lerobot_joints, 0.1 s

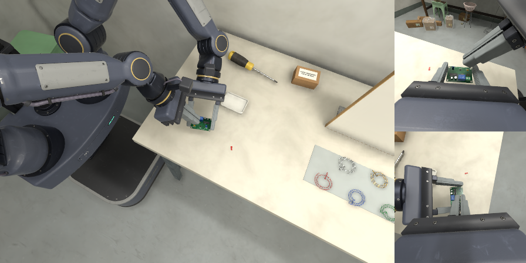R joints -43 44 8 95 119 -41 72, 474 141 109, 55 16 -82, 30 -95 1, 2. L joints 18 31 0 106 55 53 48, 489 150 74, 26 -83 -50, -95 -30 0, 59. Torso joints 419. Camera 612 -83 649, -19 33 -92, 88 47 -2
{"right_j1.pos": -43.0, "right_j2.pos": 43.8, "right_j3.pos": 7.7, "right_j4.pos": 95.2, "right_j5.pos": 118.8, "right_j6.pos": -40.6, "right_j7.pos": 72.2, "right_grip.pos": 2, "left_j1.pos": 17.9, "left_j2.pos": 31.3, "left_j3.pos": 0.3, "left_j4.pos": 105.9, "left_j5.pos": 54.6, "left_j6.pos": 53.3, "left_j7.pos": 48.3, "left_grip.pos": 53, "t1.pos": 419.4}

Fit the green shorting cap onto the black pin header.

{"right_j1.pos": -42.5, "right_j2.pos": 45.5, "right_j3.pos": 7.2, "right_j4.pos": 94.0, "right_j5.pos": 118.0, "right_j6.pos": -39.6, "right_j7.pos": 72.2, "right_grip.pos": 0, "left_j1.pos": 17.9, "left_j2.pos": 31.3, "left_j3.pos": 0.3, "left_j4.pos": 105.9, "left_j5.pos": 54.6, "left_j6.pos": 53.3, "left_j7.pos": 48.3, "left_grip.pos": 44, "t1.pos": 419.4}
